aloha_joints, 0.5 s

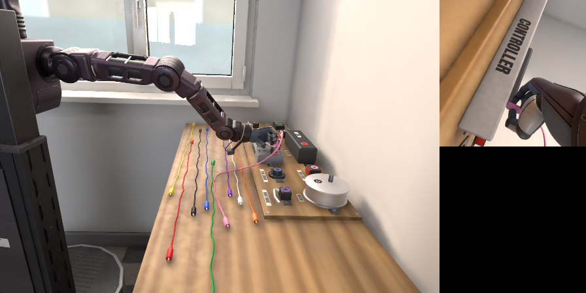R joints 10 93 -79 57 -5 -40 90, 155 -837 61, -45 -82 -35, 85 -51 11, 0, tips 12 30 89, 15 48 93, 5 38 53, -9 36 47, -18 35 43. Torso joints 614. Base. Camera -790 -745 420, 93 11 -36, 13 -99 3
[0.178, 1.616, -1.387, 1.003, -0.090, -0.701, 1.565, 0.00, 0.012, 0.030, 0.089, 0.015, 0.048, 0.093, 0.005, 0.038, 0.053, -0.009, 0.036, 0.047, -0.018, 0.035, 0.043, 0.614, 0.000, 0.000, 0.000]

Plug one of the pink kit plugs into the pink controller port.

[0.164, 1.568, -1.402, 0.957, -0.136, -0.716, 1.642, 0.00, 0.019, 0.054, 0.071, 0.023, 0.020, 0.066, 0.005, 0.038, 0.053, -0.009, 0.036, 0.046, -0.018, 0.035, 0.043, 0.613, 0.000, 0.000, -0.001]
